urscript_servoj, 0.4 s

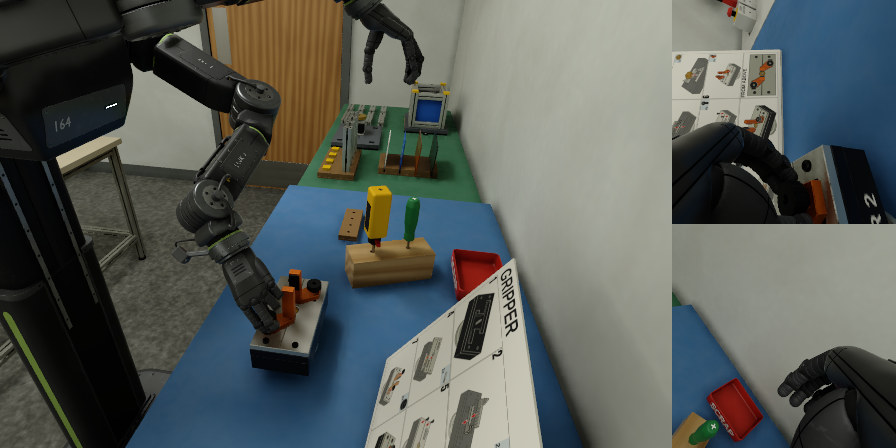R joints 106 -10 -89 49 77 -71 45, 623 142 441, 2 -1 -100, 96 29 1, 58, tips 12 4 105, 18 74 106, 3 75 106, -11 75 102, -23 77 91. L joints 66 0 -103 88 21 -62 41, 472 -145 111, 38 23 -89, -51 86 1, 25, tips 14 -23 104, 20 -60 105, 6 -60 105, -8 -34 53, -18 -33 48. Torso joints 875. Base. Camera 646 -591 570, -13 85 -51, 99 16 3
servoj([1.8498, -0.1692, -1.5619, 0.8481, 1.3410, -1.2436, 0.7807]) # right
rq_move(71) # right
set_thumb([0.012, 0.004, 0.105]) # right
set_index([0.018, 0.074, 0.106]) # right
set_middle([0.003, 0.075, 0.106]) # right
set_ring([-0.011, 0.075, 0.102]) # right
set_little([-0.023, 0.077, 0.091]) # right
servoj([1.1554, 0.0085, -1.8046, 1.5277, 0.3650, -1.0902, 0.7092]) # left
rq_move(176) # left
set_thumb([0.014, -0.023, 0.104]) # left
set_index([0.020, -0.060, 0.105]) # left
set_middle([0.006, -0.060, 0.105]) # left
set_ring([-0.008, -0.034, 0.053]) # left
set_little([-0.018, -0.033, 0.048]) # left
set_torso([0.875])
set_base([0.000, 0.000, 0.0000])

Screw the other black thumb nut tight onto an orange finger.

servoj([1.8489, -0.1730, -1.5623, 0.8431, 1.3407, -1.2428, 0.7794]) # right
rq_move(70) # right
set_index([0.018, 0.075, 0.106]) # right
set_little([-0.023, 0.076, 0.091]) # right
servoj([1.2410, -0.2264, -1.9353, 1.3261, 0.5207, -1.4073, 1.1940]) # left
rq_move(185) # left
set_thumb([0.012, -0.022, 0.104]) # left
set_index([0.020, -0.058, 0.105]) # left
set_middle([0.006, -0.057, 0.105]) # left
set_ring([-0.008, -0.034, 0.055]) # left
set_little([-0.018, -0.033, 0.049]) # left
set_base([0.000, 0.000, -0.0002])
